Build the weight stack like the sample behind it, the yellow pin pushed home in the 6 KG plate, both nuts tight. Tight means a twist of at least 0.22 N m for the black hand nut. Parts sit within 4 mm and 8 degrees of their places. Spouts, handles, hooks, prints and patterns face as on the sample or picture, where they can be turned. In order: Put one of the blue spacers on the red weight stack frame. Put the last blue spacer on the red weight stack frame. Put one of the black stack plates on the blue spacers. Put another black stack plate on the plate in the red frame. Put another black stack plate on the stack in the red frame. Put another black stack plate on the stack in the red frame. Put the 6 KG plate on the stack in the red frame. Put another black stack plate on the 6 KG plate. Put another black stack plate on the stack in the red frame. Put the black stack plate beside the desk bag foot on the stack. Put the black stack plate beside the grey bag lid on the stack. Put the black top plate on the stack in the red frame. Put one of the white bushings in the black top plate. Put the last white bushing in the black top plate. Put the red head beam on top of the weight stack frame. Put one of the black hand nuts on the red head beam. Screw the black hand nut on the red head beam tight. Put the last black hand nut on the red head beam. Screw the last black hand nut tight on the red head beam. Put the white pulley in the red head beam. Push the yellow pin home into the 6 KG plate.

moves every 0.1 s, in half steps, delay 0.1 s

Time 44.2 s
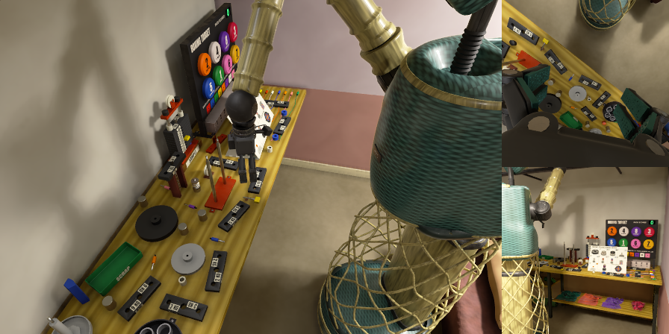C543 R489681439499600500507500400112e534541515

hold
B500500502
B500500508
B500500517
R500500498 B500500526
R500500496 B500500534
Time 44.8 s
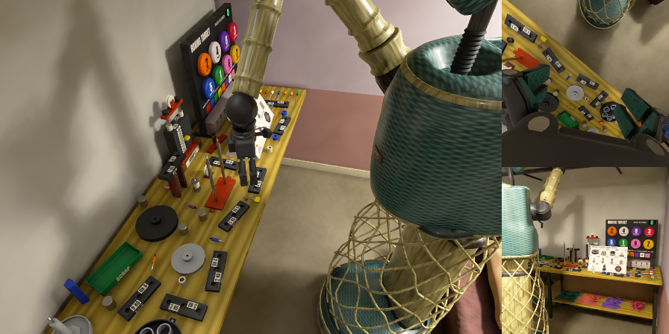C543 R489681434499600499510500401112e532541512

R500500496 B500500541
B500500549
R500500498 B500500555
R500500496 B500500562
B500500567
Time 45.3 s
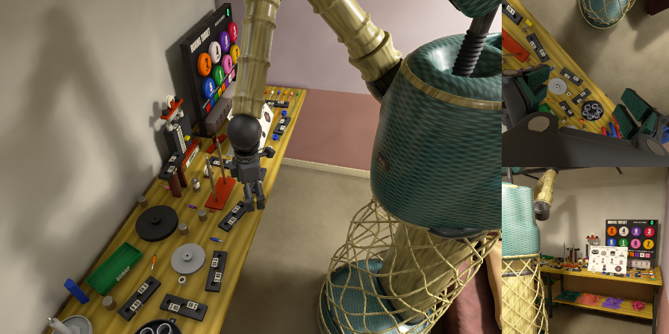C543 R492681408499600499528500404112e521541494

B500500572
B500500576
B500500579
R502500498 B500500581
B500500583
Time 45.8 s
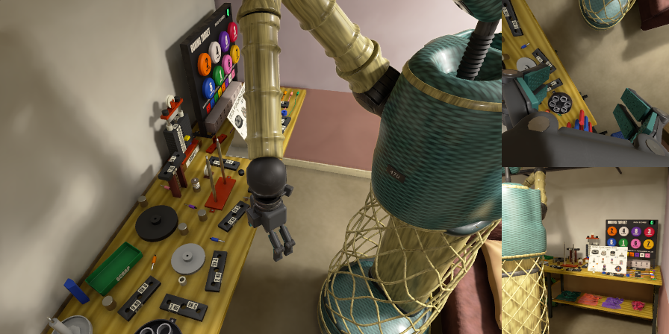C543 R507681369500600499553500415112e511541460

B500500584
B500500583
B500500582
B500500580
B500500577
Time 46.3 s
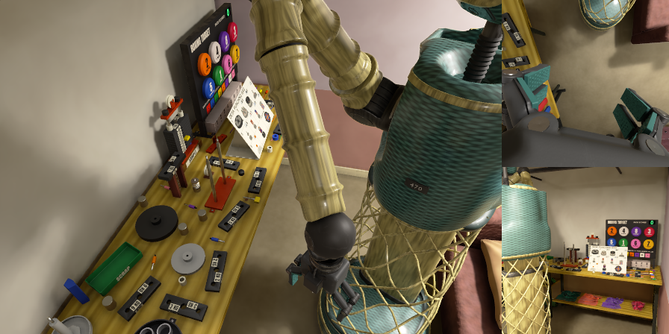C543 R534681332500600499577500436112e510541420

B500500574
B500500569
B500500563
R500498502 B500500557
B500500551
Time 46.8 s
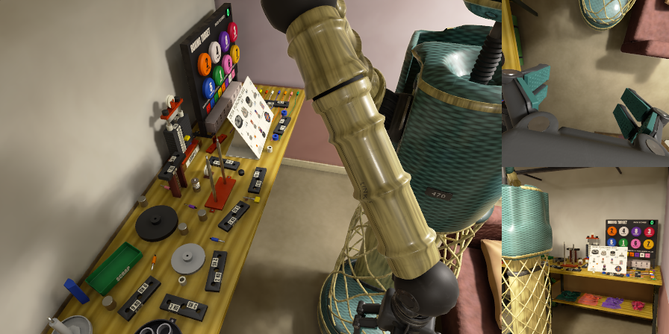C543 R566681309500600499591500458112e520541387

B500500544
R498500502 B500500536
B500500528
B500500520
B500500512
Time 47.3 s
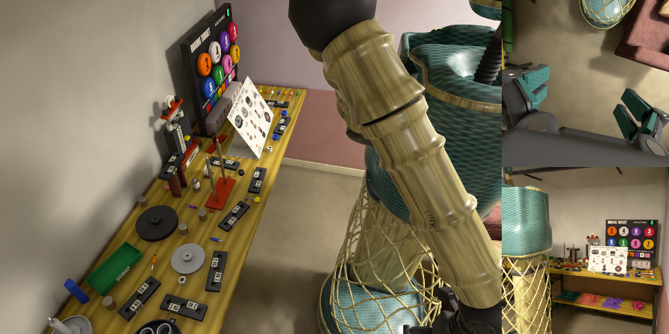C543 R584681300500600499596500471112e529541370

R498500502 B499500504
B494500500
B487500499
B479500500
R504496504 B470500500
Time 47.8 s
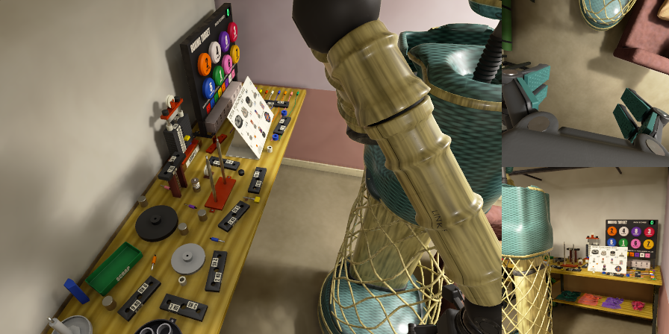C543 R586681303500600500596500472112e531541370

B463500500
B456500500
B450500500
B444500500
B439500500
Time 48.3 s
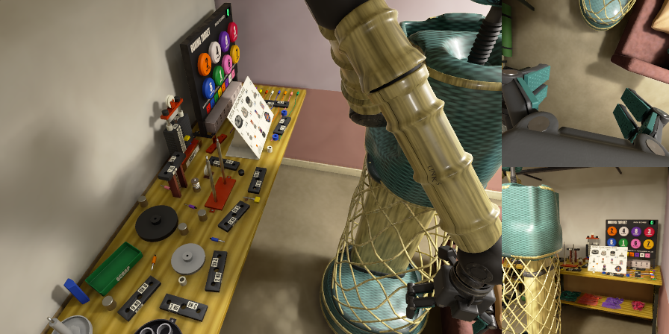C543 R593681325500600500596500472112e537541390

B435500500
B433500500
B430500500
B429500500
B428500500
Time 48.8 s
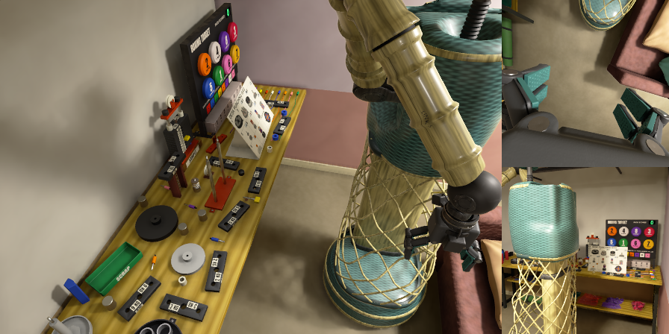C543 R603681360500600499596500472112e547541424

B429500500
B431500500
B433500500
B436500500
B441500500
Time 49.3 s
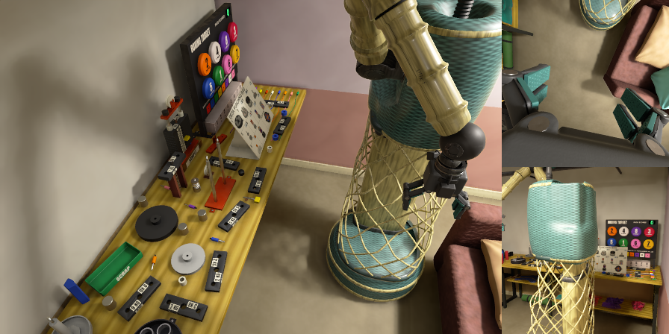C543 R614681396500600499596500472112e557541460

B447500500
B451500500
B458500500
B465500500
B473500500
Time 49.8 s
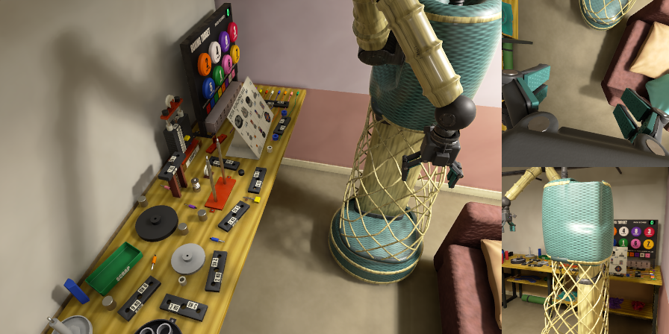C543 R621680421500600499596500472112e565541487

B481500500
B489500500
B496500498
B500500492
B501500482
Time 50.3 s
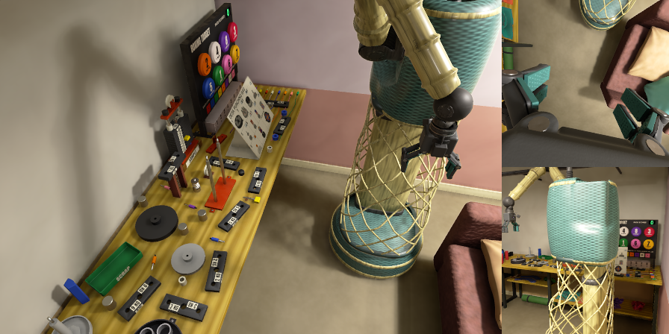C543 R623681428500600499596500472112e568541496

B500500471
R498498504 B500500460
B500500451
R498500502 B501500443
B501500436
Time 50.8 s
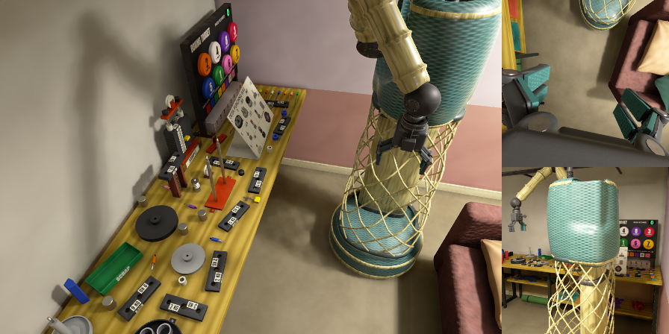C543 R604681437500600499591500459112e560541509

B500500430
R500498502 B500500425
B500500421
B500500420
B500500420
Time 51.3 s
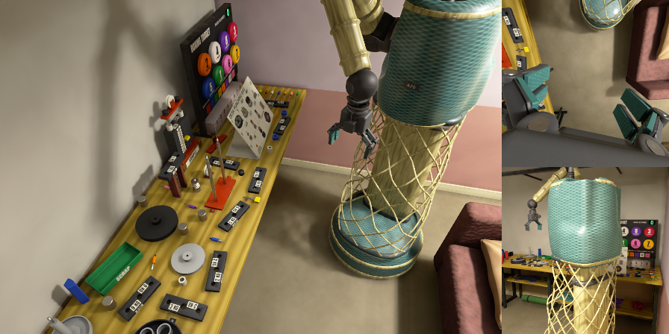C543 R571680461500600499576500436112e549541542

B500500422
B500500424
B500500428
B500500434
B500500441
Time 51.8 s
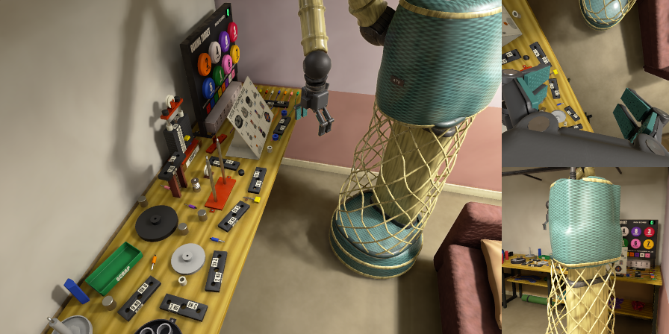C543 R545681495500600499555499417112e547541579

B500500449
B500500458
R502500498 B500500468
R502500496 B500500479
B499500490
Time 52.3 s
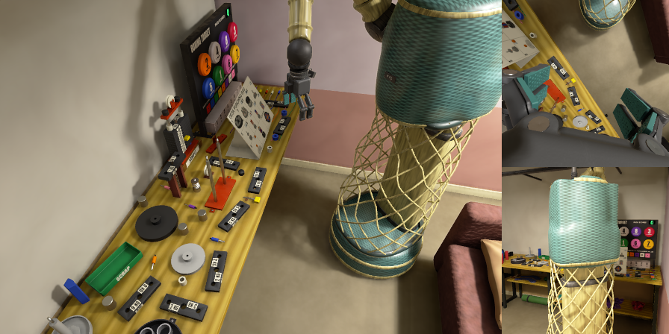C543 R536681516500600499541499409112e551541602

hold
hold
R500500498
hold
hold
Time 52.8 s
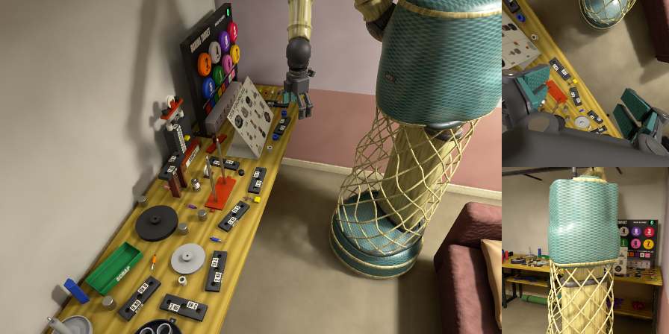C543 R535681517499600499540500408112e552541603

hold
R500510510502494496460
R497522526504488492460
R492544552509478484460
R486564573511468479466e432568547
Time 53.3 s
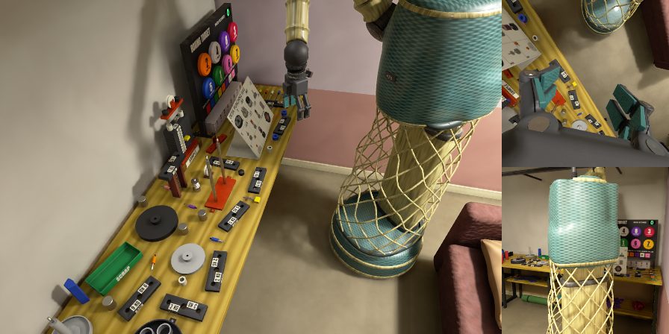C543 R535684521503600502546500411078e549543605

R486580587515464477500e426578545
R485586595517462479500e434576533
R485588595519464481500e445570519
R488588594519468483500e453564510
R486586593519470487500e460560502
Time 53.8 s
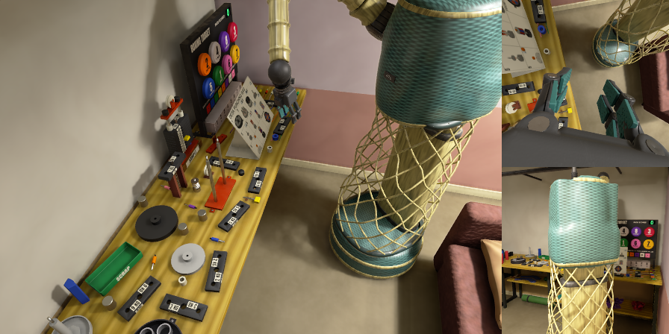C543 R531706545520596520573499431058e532563615

R484588593517472489500e464556496
R483590595517472489500e466556490
R483588595518472491500e469554486
R484586593518474493500e471554481
R484584593518474493500e473554477
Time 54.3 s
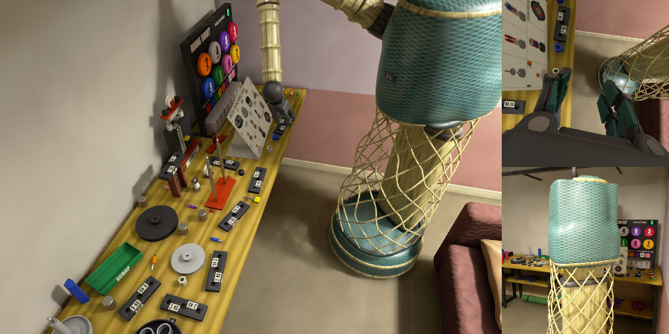C543 R527730571523589540588499452058e521579615

R483584597518472495500e473558471
R483584597520470495500e474562465
R481582599522470495500e476564455
R481582599522468497500e478568449
R481580597522468499500e481572445
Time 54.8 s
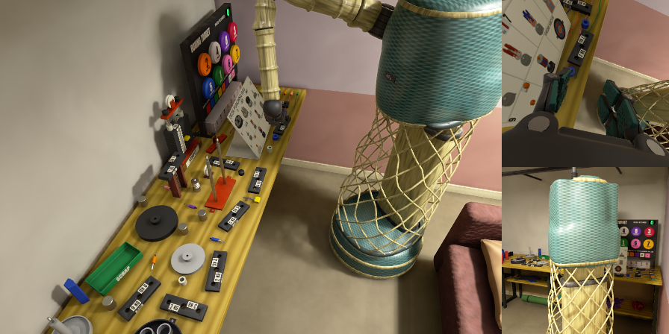C543 R522753598515578561597499477058e514596608

R481582595524468499500e481584441
R482582585522470501500e485590439
R485580571518474503500e489590445
R490562544512482503500e492572462
R495542520506490502500e495550478
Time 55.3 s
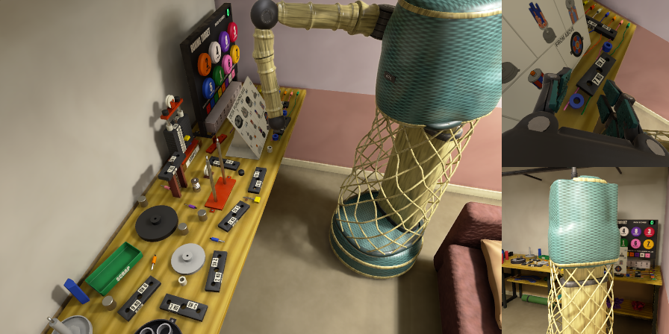C543 R518776621499564577600499502058e509618595

R498520504
hold
hold
hold
R500514498
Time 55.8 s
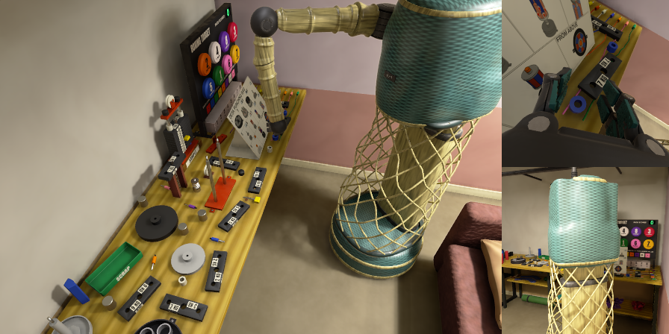C543 R518779622496563577600500505058e508625592

R500530496
R500544496
R500546498e498546494
R500538500e498538498
R500524500e500526496
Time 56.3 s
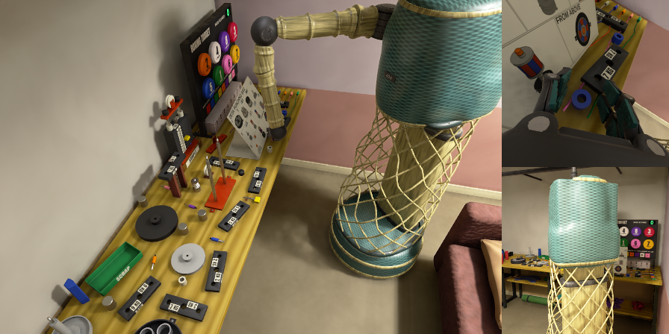C543 R518789622496563578600500505058e508633590

R500510498e500510498
R502504498e500506500
Re500500500
hold
R500498500500500500460
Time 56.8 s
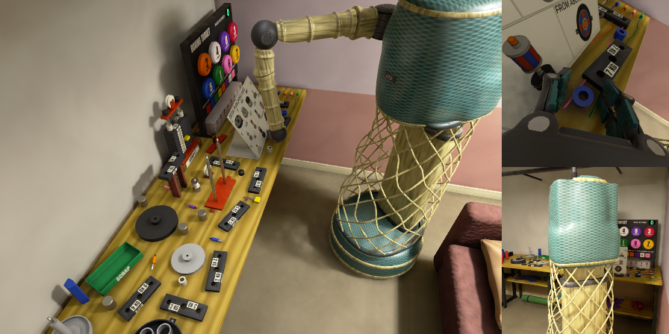C543 R518791622496563577600500505058e508637590

R500498500500500500460
R502498500500500500460
R502500500500500500460
hold
hold
R498484498
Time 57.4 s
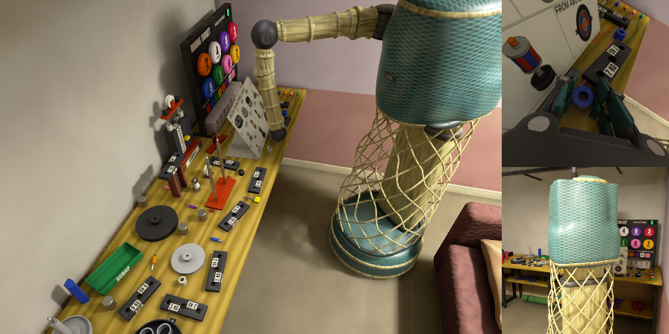C543 R518791622496563577600500505034e508636590

R494462492500498500500e502466500
R485434471500496500500e504436500
R474414449500496500500e508418492
R461406426500494500500e515414479
R454412414502492500500e520420469
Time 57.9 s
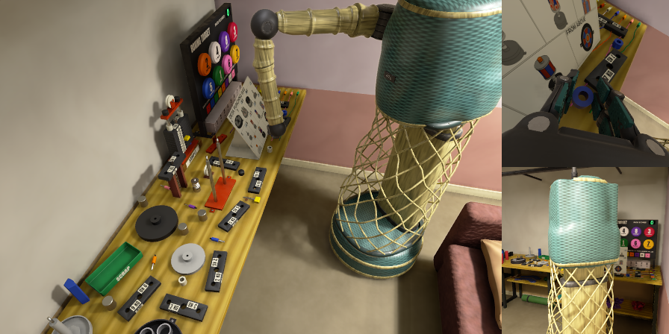C543 R514779616494564577600500507034e509624589

R448418409502492500500e519434471
R442422405502492500500e519440471
R440426405500492500500e522446467
R438428405500490500500e521452469
R436430407500490500500e519458475
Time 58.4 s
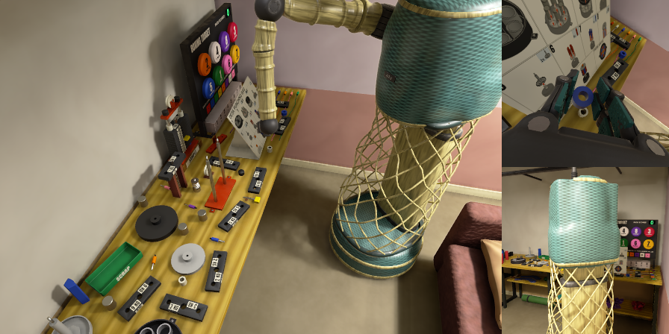C543 R500756592488563576599500515034e514605582

R432430411500490500500e519464475
R428430412500490500500e519468475
R428428412500490500500e517472477
R426426414500490502500e517474477
R428426418500490502500e515478477
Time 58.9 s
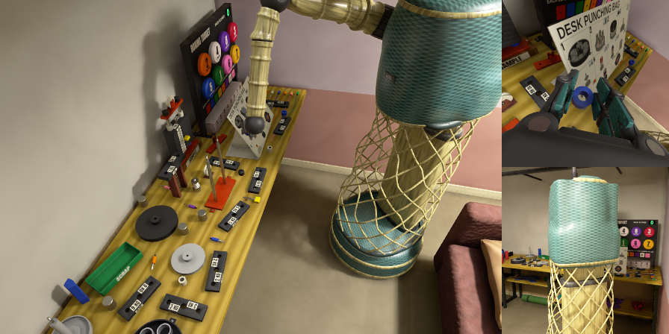C543 R481737568482564575597500524034e519595575

R430424421500488502500e515482477
R428422420500488500500e515484477
R430426421500488500500e513492473
R432430421500488502500e512498469
R441452431500490502500e508510468
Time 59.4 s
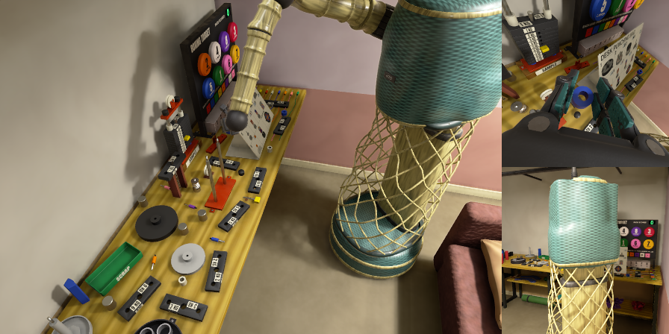C543 R461716546475564573594500533034e523591569

R453478446500492500500e503520472
R472506467e499526478
R487520485500496502500e497522486
R496518496
hold
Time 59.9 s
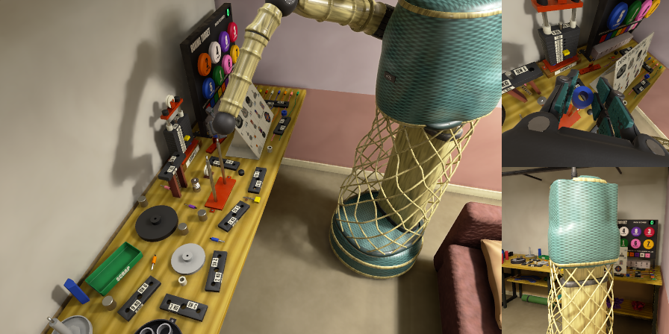C543 R450712534470563571592500539034e524596563

hold
hold
R502510500
R502520500
R502530500
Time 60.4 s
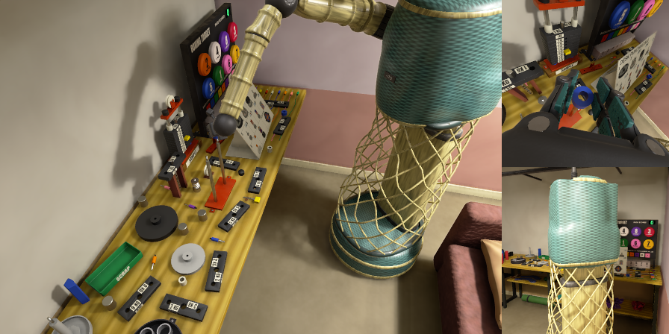C543 R450713534469563571592501539034e524596562

R500534500
R500538500
R500540500e490534496
R502546500
R502556502
